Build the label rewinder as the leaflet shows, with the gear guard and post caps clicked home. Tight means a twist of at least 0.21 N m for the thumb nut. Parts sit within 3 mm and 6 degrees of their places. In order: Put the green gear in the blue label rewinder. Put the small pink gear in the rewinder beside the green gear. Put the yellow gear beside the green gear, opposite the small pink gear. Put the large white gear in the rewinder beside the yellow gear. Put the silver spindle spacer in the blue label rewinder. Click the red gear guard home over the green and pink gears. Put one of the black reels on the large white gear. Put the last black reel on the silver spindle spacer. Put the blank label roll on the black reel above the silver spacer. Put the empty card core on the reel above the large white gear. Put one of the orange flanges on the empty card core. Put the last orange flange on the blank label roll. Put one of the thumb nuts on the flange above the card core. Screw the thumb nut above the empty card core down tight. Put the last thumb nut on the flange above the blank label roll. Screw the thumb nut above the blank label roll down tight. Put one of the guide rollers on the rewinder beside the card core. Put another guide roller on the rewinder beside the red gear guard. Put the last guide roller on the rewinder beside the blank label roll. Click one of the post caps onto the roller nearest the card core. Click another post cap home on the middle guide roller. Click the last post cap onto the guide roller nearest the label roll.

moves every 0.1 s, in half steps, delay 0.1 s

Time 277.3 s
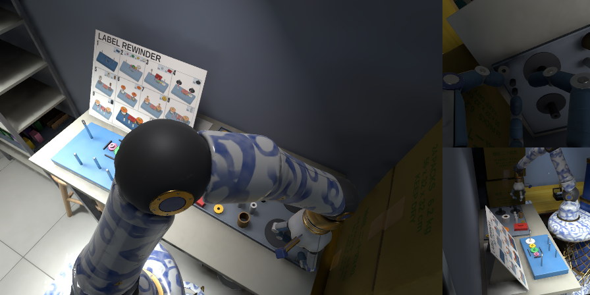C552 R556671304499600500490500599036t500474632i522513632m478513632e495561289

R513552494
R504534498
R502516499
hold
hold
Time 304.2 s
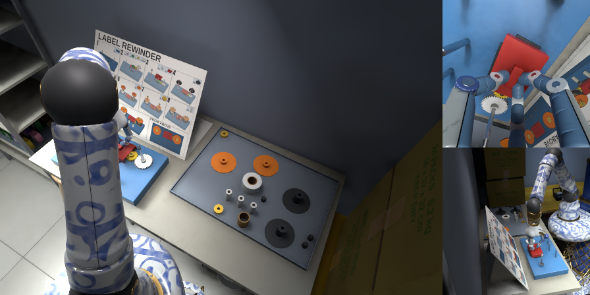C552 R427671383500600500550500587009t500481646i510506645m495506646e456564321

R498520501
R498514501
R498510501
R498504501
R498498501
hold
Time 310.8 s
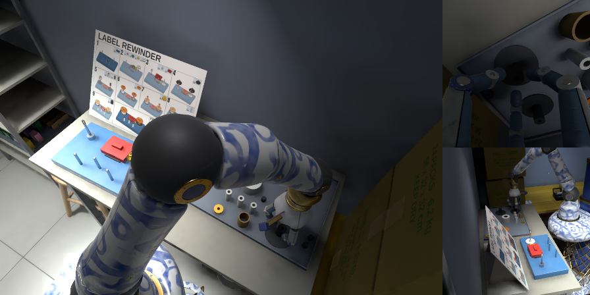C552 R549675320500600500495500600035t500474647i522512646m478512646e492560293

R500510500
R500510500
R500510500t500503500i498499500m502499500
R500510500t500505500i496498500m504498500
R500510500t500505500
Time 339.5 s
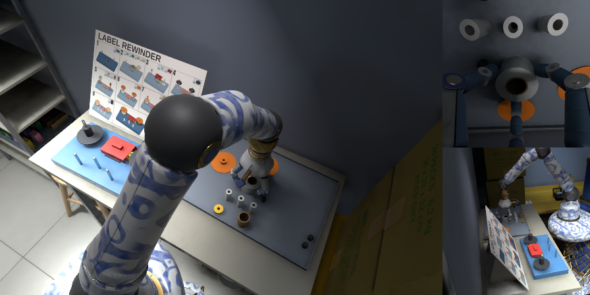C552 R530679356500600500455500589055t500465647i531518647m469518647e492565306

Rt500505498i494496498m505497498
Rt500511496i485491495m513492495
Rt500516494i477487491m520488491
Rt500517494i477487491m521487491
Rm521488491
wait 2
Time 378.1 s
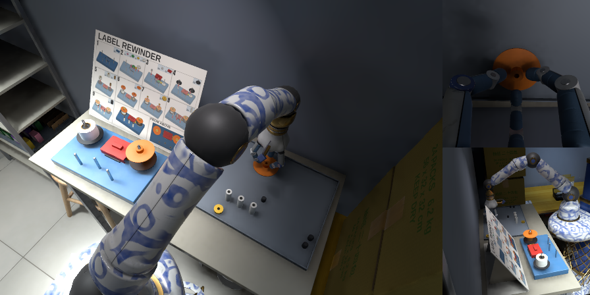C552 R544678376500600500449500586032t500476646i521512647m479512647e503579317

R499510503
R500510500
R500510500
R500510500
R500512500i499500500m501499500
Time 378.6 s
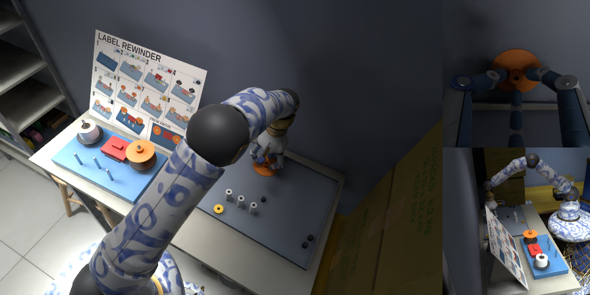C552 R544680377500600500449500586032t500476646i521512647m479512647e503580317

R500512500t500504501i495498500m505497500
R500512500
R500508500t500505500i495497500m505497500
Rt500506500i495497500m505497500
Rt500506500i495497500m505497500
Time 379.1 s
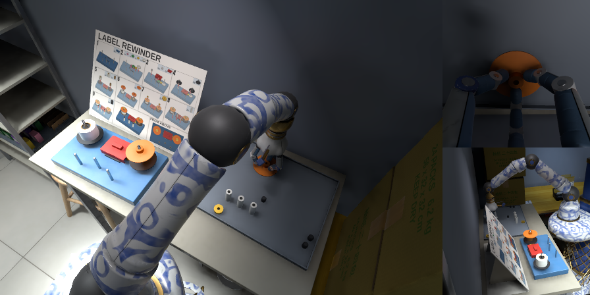C552 R544683377500600500449500586022t500480647i516509647m484509647e504581318

Rt500505500i498499500m505497500
Rt500504498i495497498m505497498
Rt500509495i488493493m512493493
Rt500515492i481489488m518489488
Rt500516491i480488487m519489487
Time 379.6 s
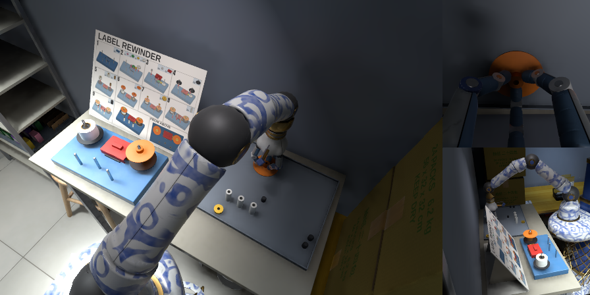C552 R544683377500600500449500586016t500484647i514508646m487507647e504581318

Rt500515492i481489488
Rm518489488
hold
R500492500
R500480500
R494454501
R486430502
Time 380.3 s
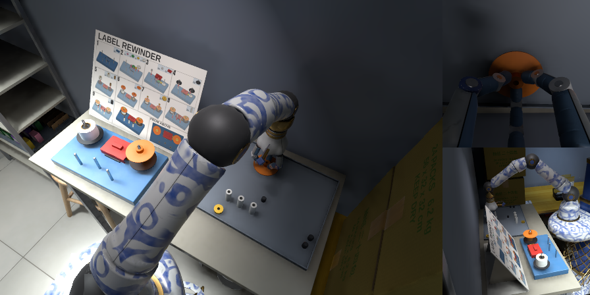C552 R544680377500600500449500586015t500484646i514508646m487508646e503579317

R467414506
R449410507
R430416509
R415428511
R405444511
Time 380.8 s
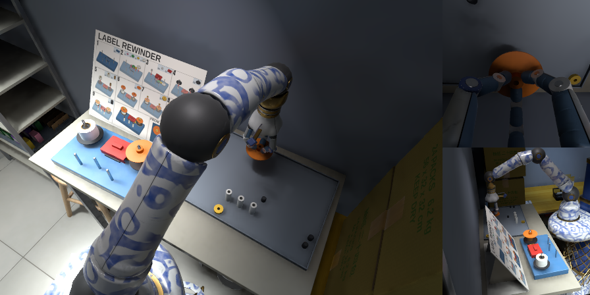C552 R532659378501600501449500586015t500484646i514508646m487508646e491567311

R399456514499498503500
R395464515
R391472515
R390478513
R390484513
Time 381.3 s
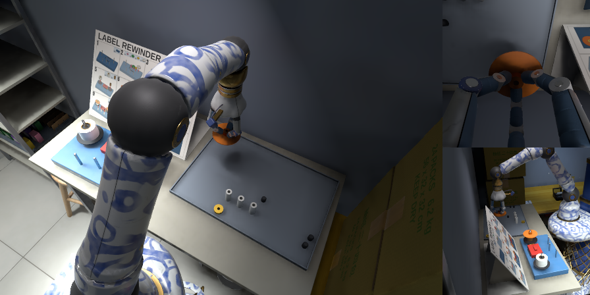C552 R504648382500600500448500585015t500484646i514508646m487508646e478560308

R391488515500498500500
R389492516
R389494516
R389498516
R389498516501498502500
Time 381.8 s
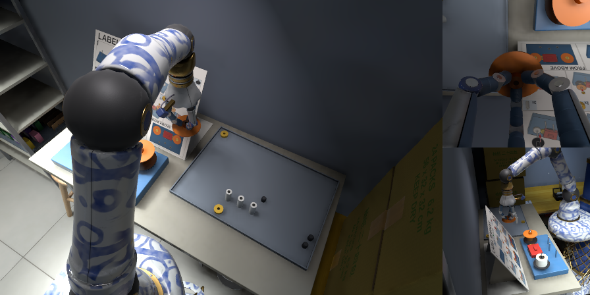C552 R475646386501600500447500585015t500484646i514508646m487508646e468558308

R390500513
R390500513
R388500514
R389500516499498503500
R389500516
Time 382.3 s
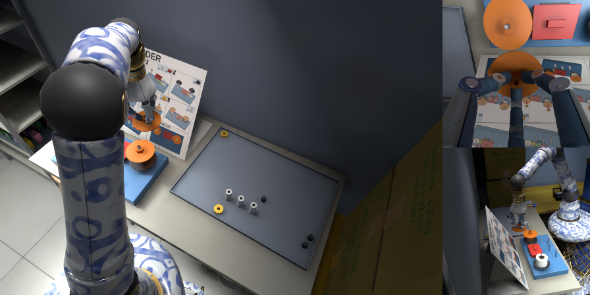C552 R445646389501600500446500584015t500484646i514508646m487508646e460560314

R390500513
R390500513
R388502514
R391506515500498500500i482488489m517488489
R401514513
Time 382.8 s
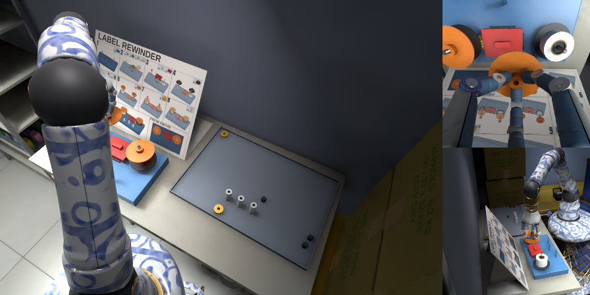C552 R416646393500600499446501584015t500484646i514508646m487508646e450566323

R417522510
R444524507503500501500
R471522504
R489516500
hold
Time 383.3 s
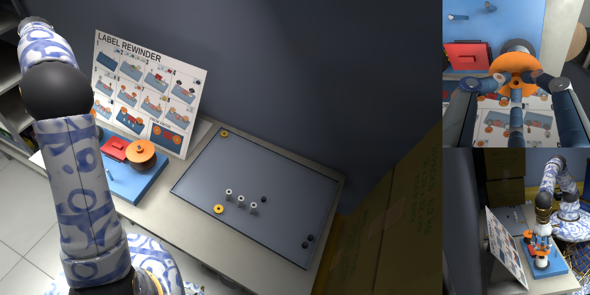C552 R400652395501600500445500584015t500484646i514508646m487507646e443571328

hold
hold
hold
hold
R500502500
R500504500
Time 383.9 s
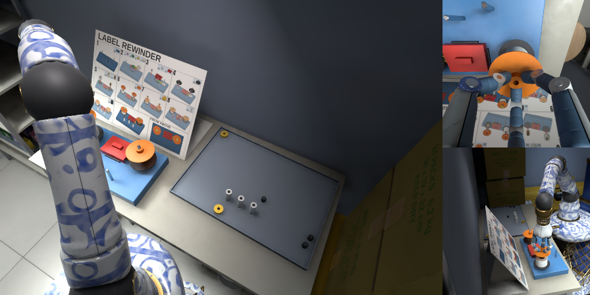C552 R400652395500600500445500584015t500484646i514508646m487507646e443571328

R500508500
R500510500
R500510500
R500510500
R500510500
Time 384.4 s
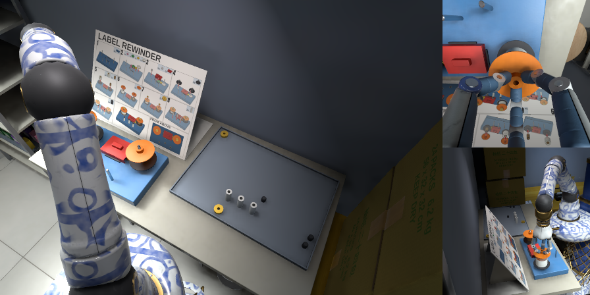C552 R400655395500600500445500584015t500484646i514508646m487507646e443572329

R500510500
hold
hold
R502500499
R502504499
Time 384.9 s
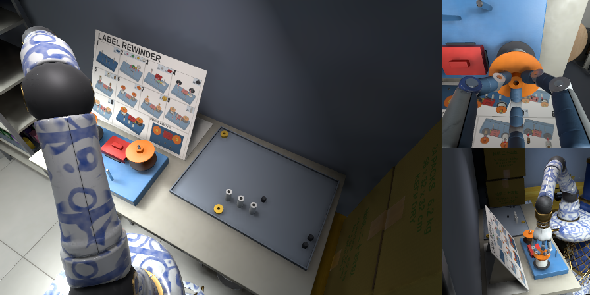C552 R400656395500600500445500584015t500484646i514508646m487507646e443572329

R500506500
R500510500
R500514500
R500518500
R500516500e508506508
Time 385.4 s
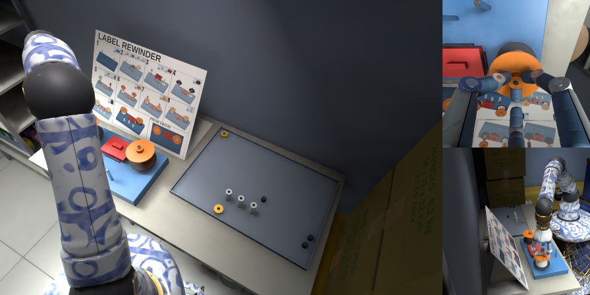C552 R400660395500600500445500584015t500484646i514508646m487507646e443573330

R500512500e507504506
R500508500
hold
R500504500i482490489m517487488
hold
hold
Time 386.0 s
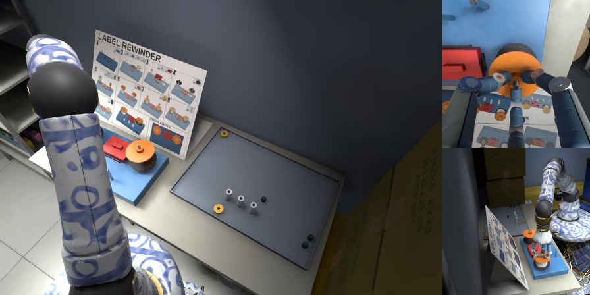C552 R400661395500600500445500584015t500484646i514508646m487507646e443574331

R500500500
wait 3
Rt500509496i489493494m510492494
Rt500502499i498499499m502499499
Rt500499500i501500500m499500500
Rt500499500i501501500m499501500
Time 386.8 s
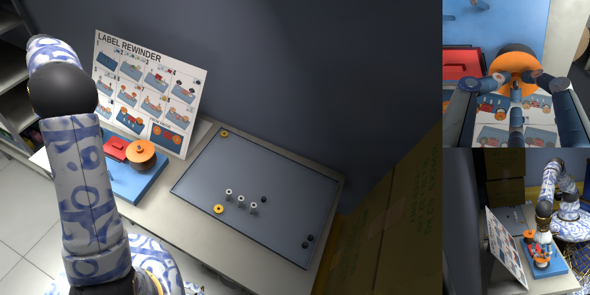C552 R400661395500600500445500584018t500482647i515509646m486508647e443574331

Rt500498500i501501500m498501500
Rt500498500i502501500m498501500
Rt500496500i504502500m496502500
Rt500495500
Ri504502500m496502500
Rt500497500i503502500
R500496500
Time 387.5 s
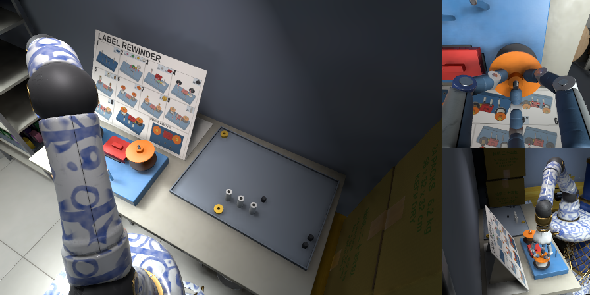C552 R400661395500600500445500584028t500477646i519511646m482510646e443574331

R500488500
R505472498500498500500i499500500m501500500
R515448494t500506498i493496497m508496497
R533436486500494500500i492495497
R561440475500488500500t500503499i497498499m503498498
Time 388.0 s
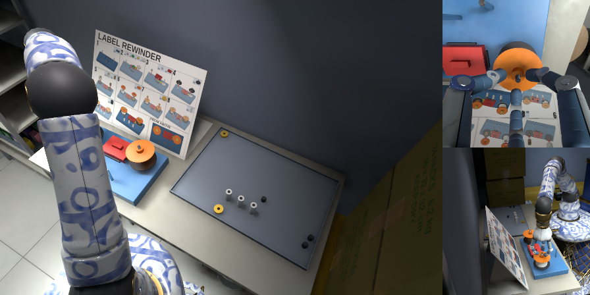C552 R402653394500600500444500583024t500479645i517510645m484509645e446569327

R584452467498484501500t500496501i504503501m494503501
R595466463498482501500t500493502i508505503m491505503
R599478463497480499500
R602486464499478498500
R604492468499476498500m498501500
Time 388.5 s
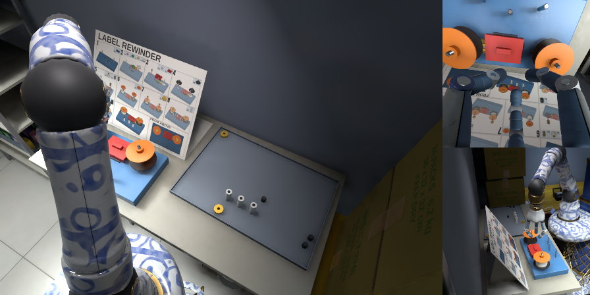C552 R425644385500600500432499573033t500475646i521513646m479512646e457559311

R605496469497476499500
R605498471497476499500
R607500475499476498500
R606500477499476498500
R606500484500476500500
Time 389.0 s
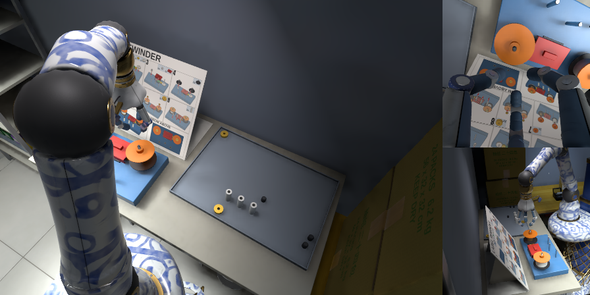C552 R452643378500600501417500556035t500474647i522513647m478513646e463554300

R609502489499474498500
R609504494499474498500
R606506503499476498500
R607508514499476498500
R603514527499476498500
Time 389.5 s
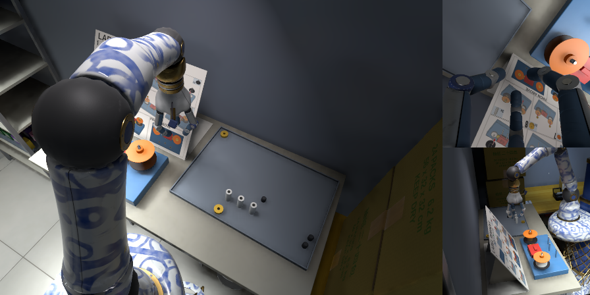C552 R481644377499600500407499536035t500474647i522513647m478513646e471556301

R598520538499478498500
R589526553499478498500
R574534568501478497500
R558544577502480499500
R542554580502484499500
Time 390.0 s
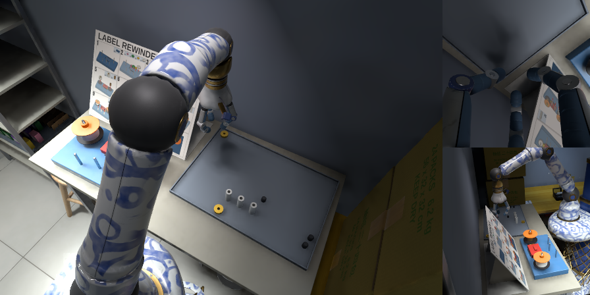C552 R504651390499600499401500515035t500474647i522513647m478513646e485568317

R529566577501486497500
R518580566501488497500
R508586553504492498500
R502580534504496498500
R499564518
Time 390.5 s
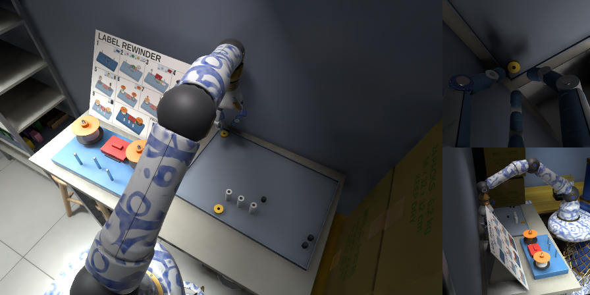C552 R510670407499600499400500505035t500474647i522513647m478513646e491585333

R497544508502498499500
R497526503
R499512503
hold
hold
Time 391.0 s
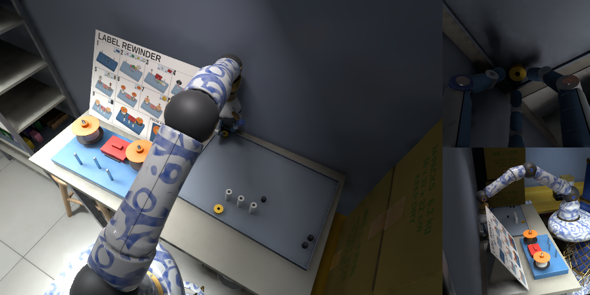C552 R510679409500600500400500503035t500474647i522513647m478513646e492588334

hold
R499500498
R498502495
R499504494
R500508496
R499510498
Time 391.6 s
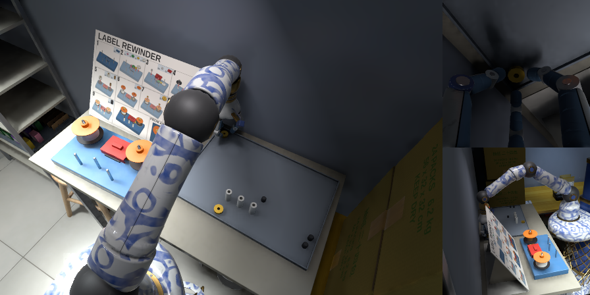C552 R510679408500600500400500504035t500474647i522513647m478513646e492587334

R500510500
R500508500
hold
hold
Rt500502500i498499500m501500500
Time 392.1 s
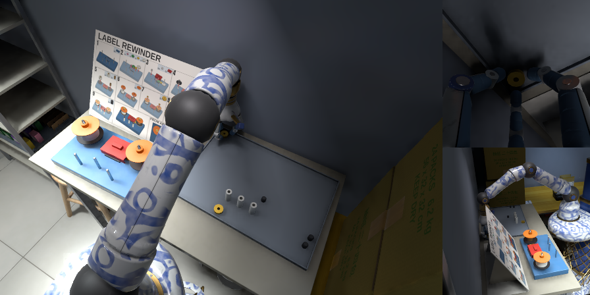C552 R510681408500600500400500504035t500474647i522513647m478513646e492588334

Rt500505500i496497500m504498500
Rt500505500i495497500
Rt500505500i495497500m504498500
Rt500505500i495497500m504498500
Rt500505500i495497500m504498500
Rt500505500i495497500m504498500
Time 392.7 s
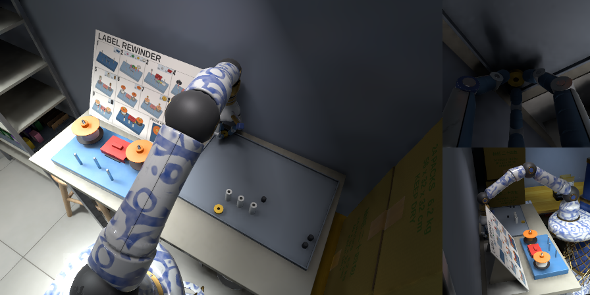C552 R510681408500600500400500504020t500482647i515509647m483510646e492588334

Rt500505500i495497500m504498500
Rt500505500i495497500m504498500
Rt500505500i494497499m504497500
Rt500505500i493496499m500499500
Rt500500499i493496498m500500499
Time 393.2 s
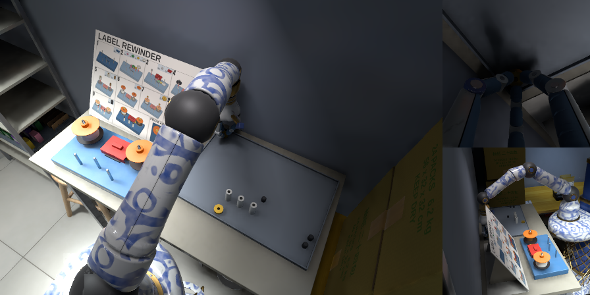C552 R510681408500600500400500504012t500488648i511507648m486508648e492588334

Rt500503499i496497498m503498499
Rt500506497i492495495m508496497
Rt500507497
R502504499m508496496
R504504494
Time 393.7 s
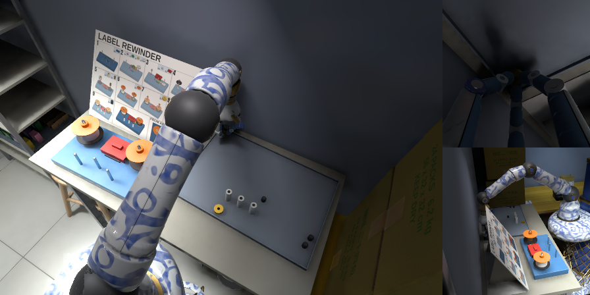C552 R510681408500600500400500504012t500488647i511507648m486508648e492588334

R505504491m508495496
R507504490
R507504490
R507504490e510498493
R505502491
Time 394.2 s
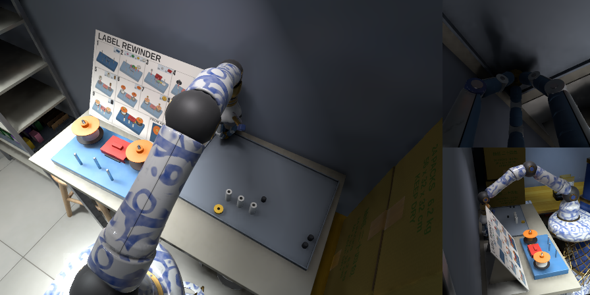C552 R511681406500600500400500504012t500488647i510508648m485508648e493587333

R504504489
R506504489
R506504489
Rt500503498i496496497m506497497
Rt500494499i504501498m500501498
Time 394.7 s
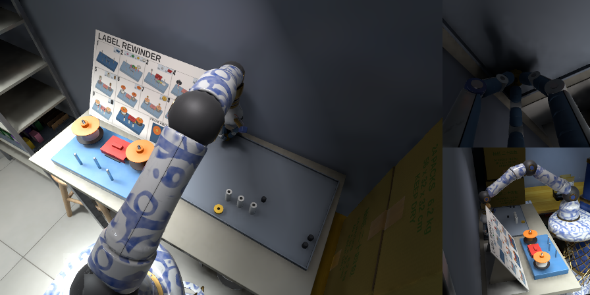C552 R512681404500600501400500504012t500488647i510508648m485508648e494586331

Rt500488500i511505499m494504499
R501502497t500486500i512506500m492505500
Rt500491500m491506500
Rm496503500
Ri502501500m499501500
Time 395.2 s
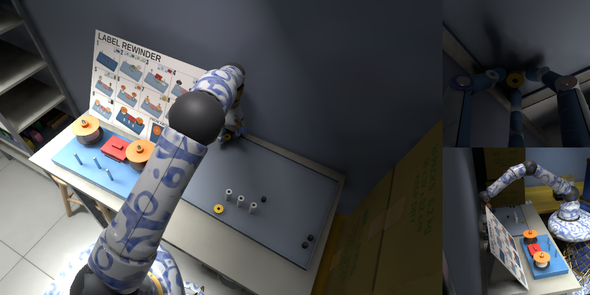C552 R512681404500600500400500504036t500474646i522513647m477513646e494586331

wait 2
R501500502
R501502502
R501506502
R501506502
R501506502t500504500i496497500m504498500
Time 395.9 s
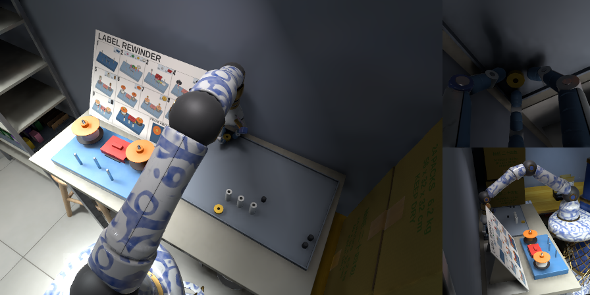C552 R512682404500600500400500504036t500474646i523513647m477513647e494586332

R500506500i495497500m504497500
R500506500t500504500m504497500
Rt500504500i495497500m504497500
Rt500504500i495497500m505497500
Rt500504501i495497500m500500499
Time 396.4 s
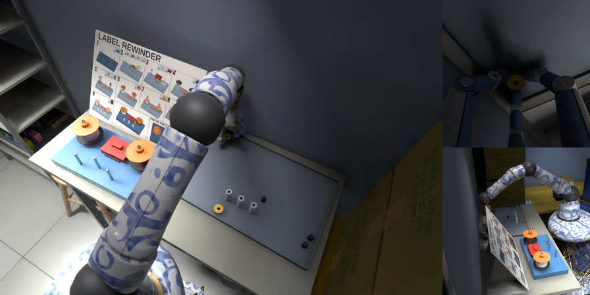C552 R512683404500600500400500504026t500479646i518510647m482510647e495587332

Rt500499500i496498499m499501499
Rt500504498i493496496m507496497
Rt500508496i488493494m513493495
Rt500510495i487493493m514492494
Rt500508497i490494495m510494496
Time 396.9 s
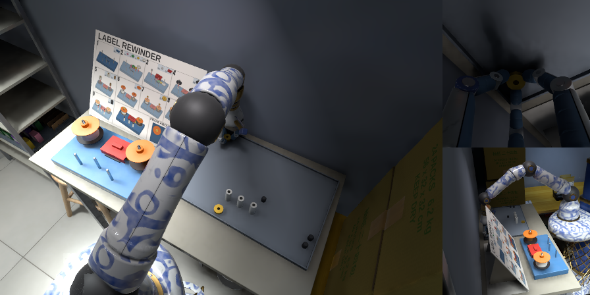C552 R512683404500600500400500504022t500481646i516509647m483509646e495587332

hold
hold
R500486500m510494495
R499468498
R496440491500498500500
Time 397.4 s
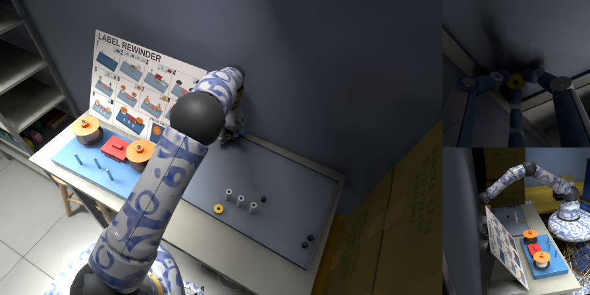C552 R512682404500600500400500504022t500481646i516509647m483509647e494586331

R492418482500496500500
R483406466500490500500
R472406451498484501500t500509496i488493494m512493495
R460418434498478501500t500511495i486492493m513493494
R450434426498472501500i486492492m514492493
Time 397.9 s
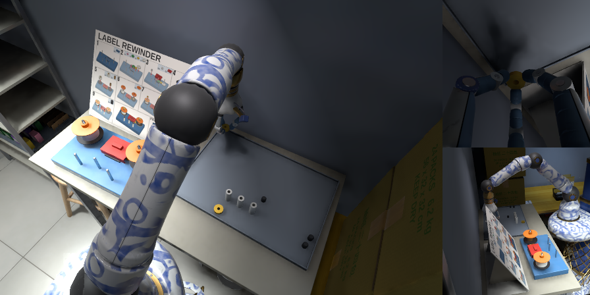C552 R508660396501600501400501494022t500481646i516509647m483509647e488570318

R440452424498466501500
R434466429498462501500
R429478437499462503500
R424488446499460503500
R422494456496460502500
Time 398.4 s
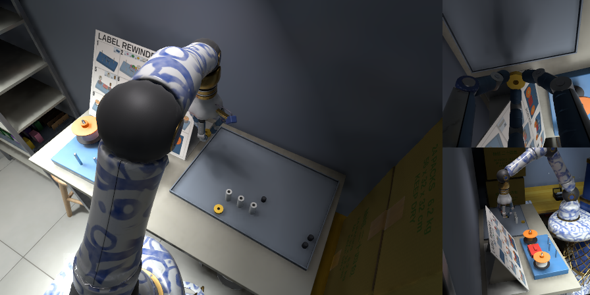C552 R491650377501600501407501464021t500481646i516509647m483509647e477557301

R417498465496460502500
R412500473498460501500
R406500480498462501500
R397500490498462501500
R394502498499464503500
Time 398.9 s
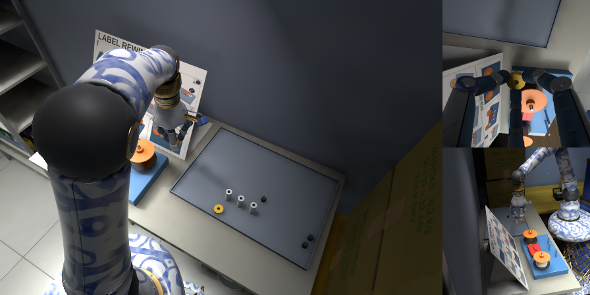C552 R468650370501600500426501433021t500481646i516509647m483509647e468553295

R404506505499468503500
R419510509501476502500
R446512511500486500500
R469512505500492500500
R488508503
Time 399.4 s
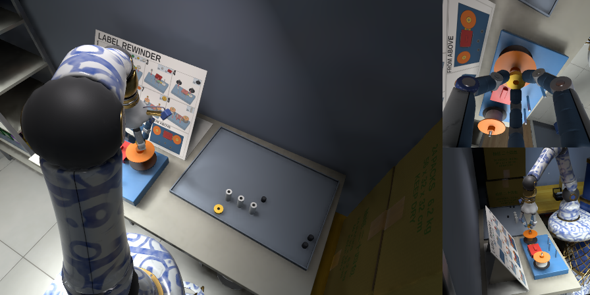C552 R448652371501600500442500418021t500481646i516509647m483509647e466554300

hold
R500500500501500502500
hold
hold
hold
